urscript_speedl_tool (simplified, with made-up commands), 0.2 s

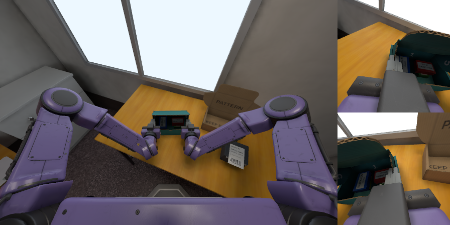R 116 574 374, 3 37 93, 100 2 -4, 2. L -94 571 375, -1 36 93, 100 -2 2, 2. Base. Head 0 52. Camera 1456, 0 79 62, 100 0 0

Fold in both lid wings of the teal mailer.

right: speedl(in_tool([-0.022, -0.001, 0.001, 0.01, 0.15, 0.02]), a=5)
right: rq_move(254)
left: speedl(in_tool([-0.024, -0.002, -0.002, 0.01, 0.17, -0.03]), a=5)
left: rq_move(255)
set_base([0.000, 0.000, 0.00])
set_head([0.00, 0.00])
